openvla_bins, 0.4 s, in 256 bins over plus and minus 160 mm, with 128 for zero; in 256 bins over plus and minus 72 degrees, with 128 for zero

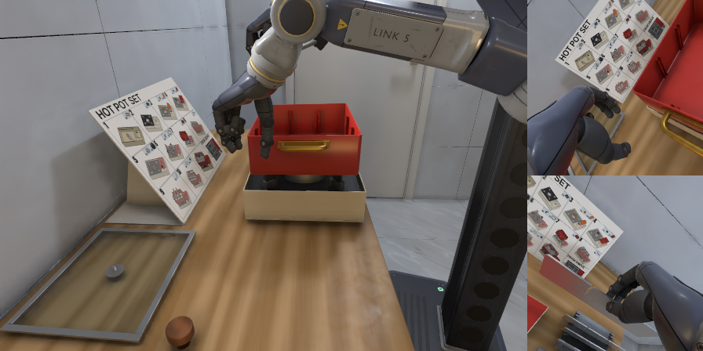R -10 -364 970, 3 90 43, -100 0 7, 0, tips 15 41 125, 24 55 125, 6 54 126, -10 42 56, -22 42 51. L -26 -50 551, 5 90 43, 80 22 -55, 50, tips 15 -14 125, 24 -79 126, 6 -79 125, -10 -40 66, -21 -39 59. Base. Camera 399, -5 -90 -43

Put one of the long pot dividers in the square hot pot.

142 160 59 128 123 127 0 128 128 128 128 128 128 128 128 128 128 128 128 128 128 128 128 128 128 128 128 128 132 128 128 128 128 128 128 128 128 128 128 128 128 128 128 128 128 128 128
